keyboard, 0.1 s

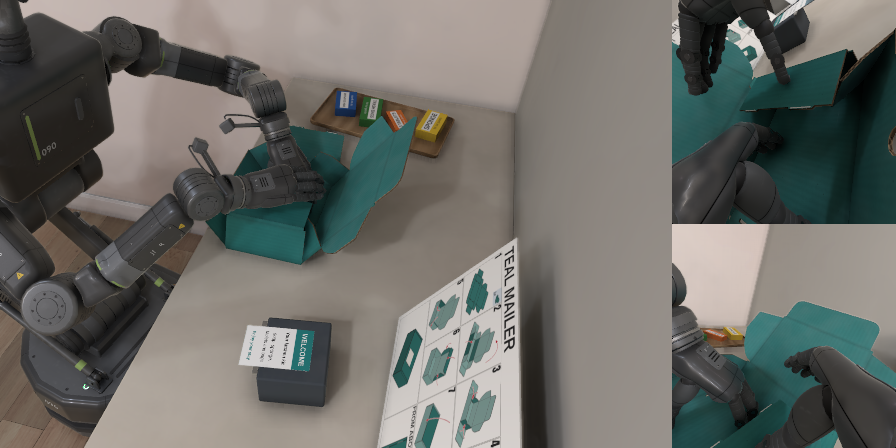R -61 756 837, 32 81 50, 87 -46 18, 96, tips 17 -10 124, 21 106 124, 4 107 125, -13 107 122, -28 102 104. L -79 859 929, 2 100 -2, -49 3 87, 96, tips 15 10 123, 21 -106 124, 4 -106 126, -12 -107 122, -28 -104 102. Base. Camera 1674, 3 71 70, 100 -4 0

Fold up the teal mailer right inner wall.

R> r6 s4
